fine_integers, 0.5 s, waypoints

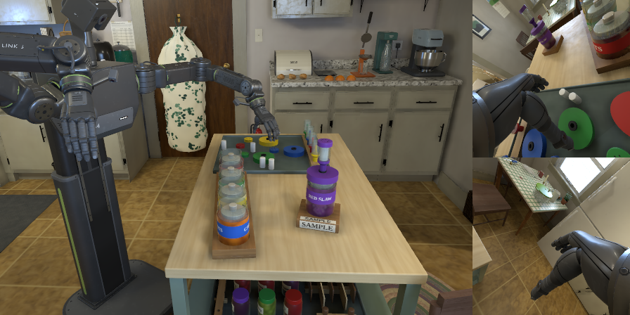R 477 -307 1185, 0 0 -100, 79 -62 0, 81, tips 13 -10 103, 18 89 104, 3 90 105, -11 90 102, -24 88 86. L 479 431 978, 0 -1 -100, -91 41 0, 81, tips 13 19 99, 18 -97 99, 3 -98 101, -10 -98 97, -24 -95 81. Base. Camera 1117 -710 1447, -51 76 -39, 84 55 -2
47738,-30743,118522,-28238,-13727,-59,8060,1255,-1037,10328,1774,8901,10426,331,8963,10527,-1054,8992,10217,-2366,8785,8575,47902,43092,97843,17062,-26360,97,8060,1283,1874,9885,1757,-9735,9908,325,-9829,10066,-1018,-9817,9719,-2369,-9510,8050,0,0,0

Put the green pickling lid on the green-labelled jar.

47757,-30736,118519,-28245,-13727,-50,8060,1252,-1034,10329,1776,8898,10428,330,8961,10529,-1056,8989,10218,-2367,8783,8577,46955,45666,91154,16862,-26548,12,8060,1278,1968,9869,1837,-9731,9956,325,-9778,9989,-1023,-9813,9724,-2369,-9515,8063,4,3,1
